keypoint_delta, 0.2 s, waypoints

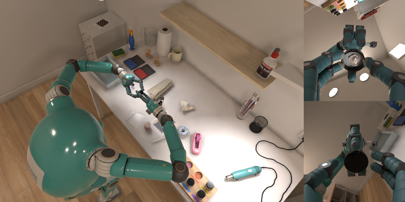R -41 1045 764, -63 1 77, 39 86 32, 57, tips 0 -37 145, 12 37 147, -12 37 147. L -49 1047 781, 63 0 -77, 67 -50 55, 33, tips 0 25 145, 12 -25 146, -12 -26 146. Base. Camera 1305, 2 82 57, 100 -3 0

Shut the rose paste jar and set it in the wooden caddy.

R500500500499497498503504501t500501500i500499500m500500500 L500500500490507492510493508t500480493i500516494m500517495 B500500500
